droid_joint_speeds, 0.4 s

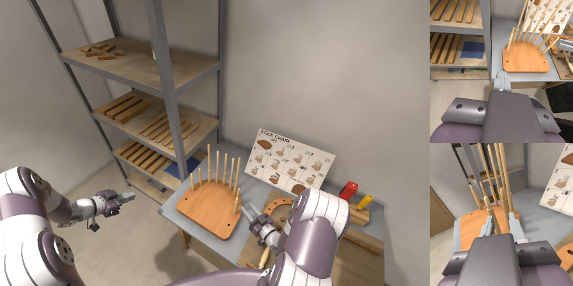R joints 43 71 67 52 -61 -89 -7, 427 -263 928, 94 32 -11, 32 -95 -4, 34. L joints 28 43 28 91 -93 -54 19, 510 223 1074, 50 -65 -57, -81 -59 -3, 0. Torso joints 894. Base. Camera 23 -19 1774, 71 -16 -69, -22 -98 0

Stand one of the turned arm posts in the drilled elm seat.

[0.14, -0.47, 0.14, 0.44, 0.42, 0.39, 0.06, 0.64, 0.00, 0.00, 0.00, 0.00, 0.00, 0.00, 0.00, 1.00, 0.000, 0.000, 0.000, 0.000]
